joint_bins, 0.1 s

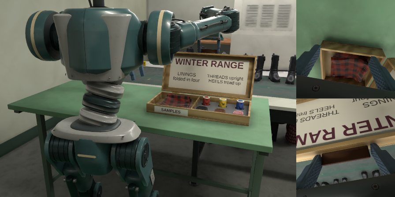R joints 103 45 -99 64 -93 77 -152, 638 -375 282, 35 -7 -93, 16 99 -2, 88. L joints 99 14 -109 83 -69 64 137, 476 -19 161, -7 -24 -97, 97 -26 0, 89. Torso joints 425. Base. Camera -872 -355 493, 93 19 -31, 20 -98 0

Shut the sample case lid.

128 128 128 128 128 128 128 159 128 128 128 128 128 128 128 207 128 128 128 128
